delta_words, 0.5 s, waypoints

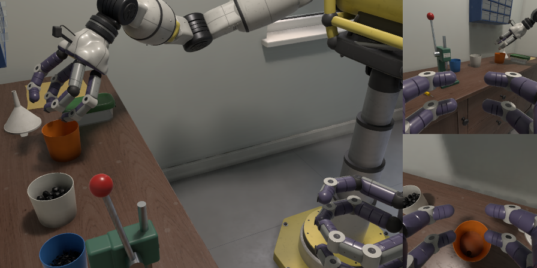R -409 507 933, -53 68 -51, -70 0 72, 58, tips 29 -41 220, 29 42 222, -29 41 221, -29 -41 222. L 209 519 519, -97 7 22, 22 0 98, 50, tips 29 38 212, 29 -38 212, -29 -38 212, -29 37 212. Camera 1468, 0 53 85, 100 0 0

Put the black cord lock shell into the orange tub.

R right 32 up 54 away 14 tipright 1 open 2t500501501i500501501m500502501r500499501 L right 0 close 1t500500501i500500500m500500500r500500500
